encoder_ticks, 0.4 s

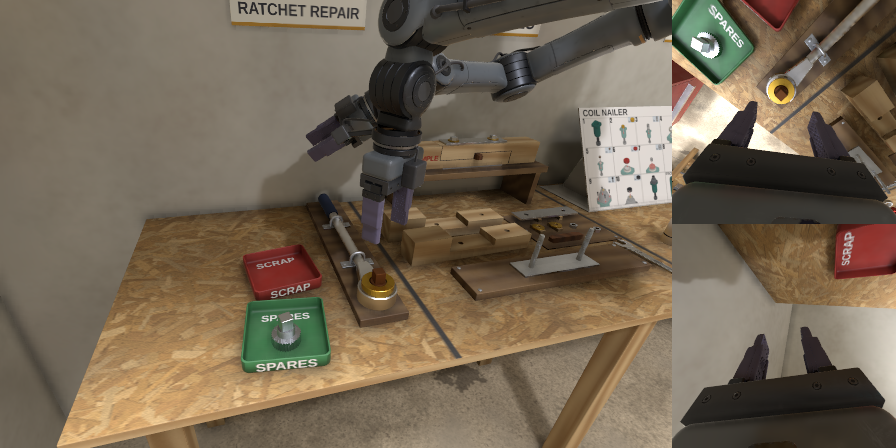R joints 49 34 -55 86 -21 -56 58, 726 -203 229, 82 -6 -57, -14 94 -31, 46. L joints 88 -4 -107 45 -76 11 -77, 593 13 169, 0 0 -100, -62 -78 0, 72. Torso joints 491. Base. Camera 667 516 443, 1 -88 -48, -100 -3 4
2605,2432,1427,3029,1805,1414,2707,46,3052,2000,829,2562,1180,2171,1168,72,491,0,0,2048

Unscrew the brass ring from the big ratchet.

2606,2431,1436,3033,1794,1409,2710,46,3057,2003,835,2568,1173,2169,1169,72,449,0,0,2048
